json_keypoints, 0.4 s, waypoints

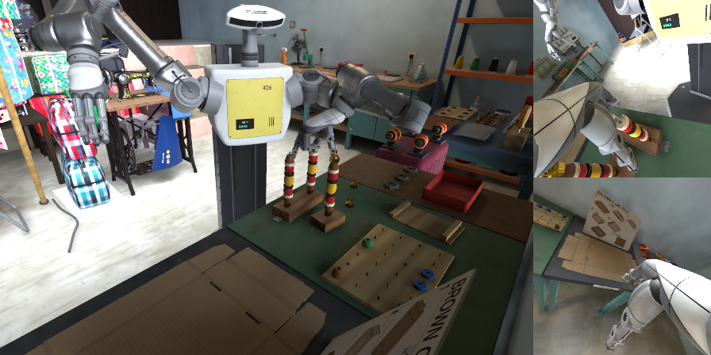R 424 -473 1079, 0 0 -100, 100 0 0, 104, tips 9 -10 133, 25 112 135, 7 113 135, -11 113 131. L 456 68 959, 0 0 -100, 31 95 0, 73, tips 9 9 133, 16 -112 134, 7 -47 80, -11 -44 71. Base. Camera 1205 -360 1305, -84 31 -44, 34 94 1
{"right": {"points": [424.1, -473.1, 1198.6, 361.9, -472.8, 1078.8, 485.6, -472.8, 1078.5], "thumb": [8.8, -10.0, 133.1], "index": [24.9, 112.3, 134.9], "middle": [6.5, 112.7, 135.3], "ring": [-11.4, 113.1, 131.3]}, "left": {"points": [455.7, 68.1, 1078.7, 470.3, 111.8, 958.7, 441.2, 23.9, 958.8], "thumb": [8.8, 9.4, 133.3], "index": [16.3, -111.7, 134.3], "middle": [7.1, -47.3, 79.9], "ring": [-10.6, -43.6, 71.0]}, "base": [0.0, 0.0, 0.000]}

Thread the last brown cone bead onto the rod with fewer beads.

{"right": {"points": [424.0, -473.1, 1198.5, 362.0, -473.0, 1078.6, 485.7, -473.0, 1078.4], "thumb": [8.8, -9.9, 133.1]}, "left": {"points": [476.1, 61.3, 1081.3, 487.6, 96.1, 961.2, 464.7, 25.9, 961.4], "thumb": [11.2, -3.6, 134.1], "index": [16.4, -95.6, 135.5], "middle": [7.1, -47.3, 79.3], "ring": [-10.6, -43.3, 70.7]}, "base": [0.1, 0.0, 0.000]}
